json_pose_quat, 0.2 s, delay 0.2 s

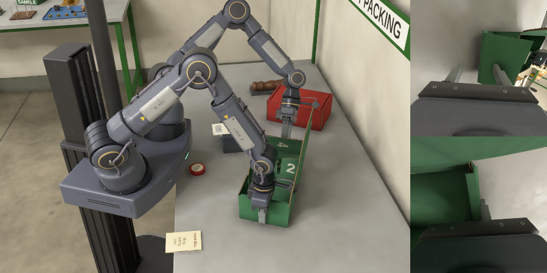R 477 -78 21, 0 0 -100, 0 -100 0, 9. L 478 251 80, 0 -59 -81, 1 -81 59, 69. Base. Camera 686 -1028 986, -31 77 -56, 94 33 -6
{"right": {"position": [0.477, -0.078, 0.021], "rotation": [0.002, 1.000, 0.001, 0.000], "gripper": 0.009}, "left": {"position": [0.478, 0.251, 0.080], "rotation": [0.309, 0.951, 0.004, -0.001], "gripper": 0.069}, "base": [0.000, 0.000, 0.000]}

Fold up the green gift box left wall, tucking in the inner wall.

{"right": {"position": [0.476, -0.076, 0.016], "rotation": [-0.003, 1.000, 0.002, -0.002], "gripper": 0.006}, "left": {"position": [0.478, 0.246, 0.079], "gripper": 0.070}}
